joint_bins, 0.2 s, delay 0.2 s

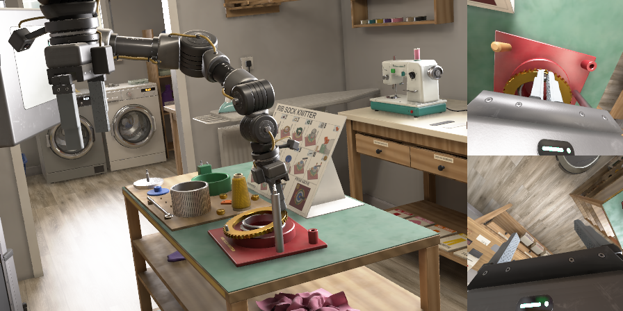R joints -15 128 14 116 -68 30 131, 396 -494 427, 0 0 -100, 0 100 0, 110. L joints 83 11 -116 66 -60 -6 -10, 627 173 87, 17 7 -98, 39 -92 0, 8. Torso joints 914. Base. Camera 676 -1294 557, -10 97 -22, 99 8 -10

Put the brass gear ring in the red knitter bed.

127 128 128 127 128 128 128 255 128 127 127 123 129 128 125 1 128 128 128 128
